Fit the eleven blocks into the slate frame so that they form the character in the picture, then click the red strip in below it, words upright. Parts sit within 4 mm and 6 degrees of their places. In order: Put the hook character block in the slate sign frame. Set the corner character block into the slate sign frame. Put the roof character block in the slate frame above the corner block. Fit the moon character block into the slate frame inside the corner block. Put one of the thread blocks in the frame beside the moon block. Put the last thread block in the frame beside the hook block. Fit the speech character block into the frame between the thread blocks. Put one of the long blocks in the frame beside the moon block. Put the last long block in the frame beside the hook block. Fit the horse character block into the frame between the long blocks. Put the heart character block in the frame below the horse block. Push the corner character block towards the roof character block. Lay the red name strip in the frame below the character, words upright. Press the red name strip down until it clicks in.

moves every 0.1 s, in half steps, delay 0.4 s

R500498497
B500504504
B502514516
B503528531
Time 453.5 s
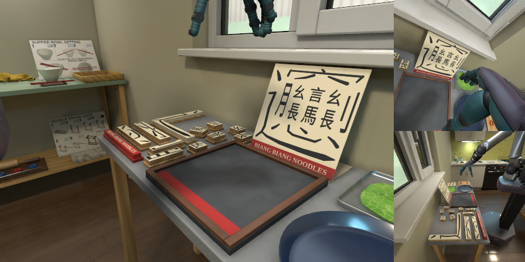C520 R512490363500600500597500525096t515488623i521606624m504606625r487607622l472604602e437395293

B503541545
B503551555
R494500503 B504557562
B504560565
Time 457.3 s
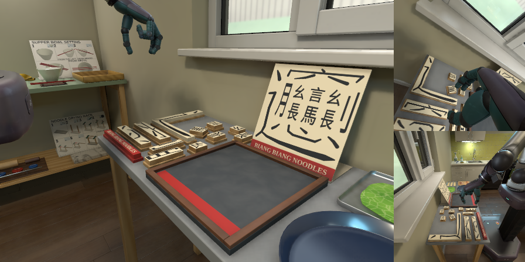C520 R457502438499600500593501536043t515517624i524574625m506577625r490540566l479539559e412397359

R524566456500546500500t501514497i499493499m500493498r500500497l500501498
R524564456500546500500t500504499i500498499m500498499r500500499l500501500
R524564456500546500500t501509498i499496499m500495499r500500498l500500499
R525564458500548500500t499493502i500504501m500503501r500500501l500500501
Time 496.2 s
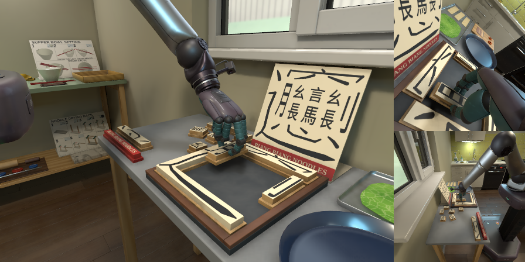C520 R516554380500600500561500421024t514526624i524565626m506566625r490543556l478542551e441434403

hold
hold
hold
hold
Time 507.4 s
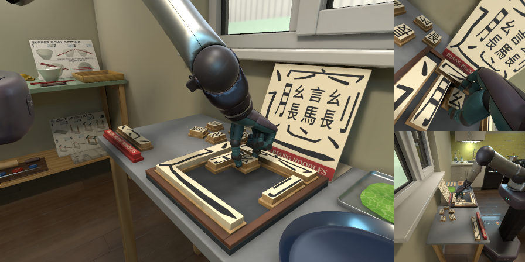C520 R526559376500600500579500561023t516520624i514572625m506545563r490542556l478542551e459446398

hold
hold
Rt500512498i503487497r500501500
hold
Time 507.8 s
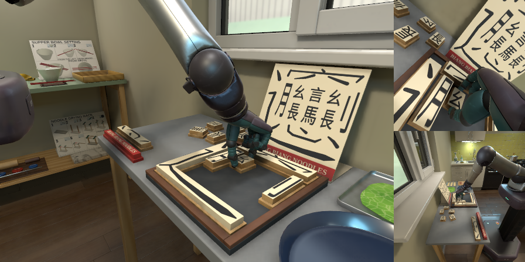C520 R524559378500600500579500561023t516520624i514572626m506545563r490542556l478542551e458446399

hold
Rt500510498i501490498
Rt500503500i500497500
Rt500499500i499501500
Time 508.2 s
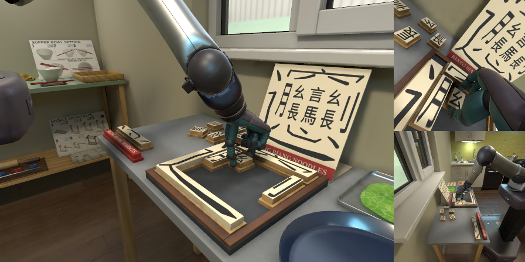C520 R524559378500600500579500561023t516520624i515571625m506545563r490543556l478542551e458446399

Rt501497500i500503500
Rt501496500i500504500
hold
Rt500499500i500503500m500499503r500499502l500499501
Rt499500500m500499506r500496504l501498505
R499496498t499501500r500498504l501499504e498504505
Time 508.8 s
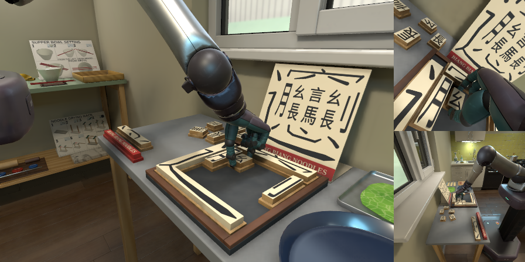C520 R524559379500600500579500561026t516518624i515574626m506545563r490543556l478542551e458446399

R499488498m500500506r500499506l501498504
R498476501500498500500t499497500i500504500m500500506r500500505l501499504
R499460512499490498500r500500504l500499504
R502446528496478495500i500503500
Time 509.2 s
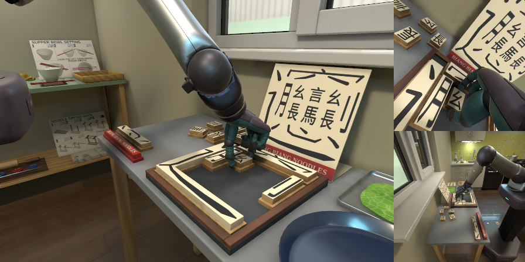C520 R524560378500600500579500561029t516516624i515577626m506544567r490541559l478540553e458446399

R504448557492458493500r500500502
R506456585490438487500l501500501e466486513
R508472604488424483500e472506521
R507486616489414481500
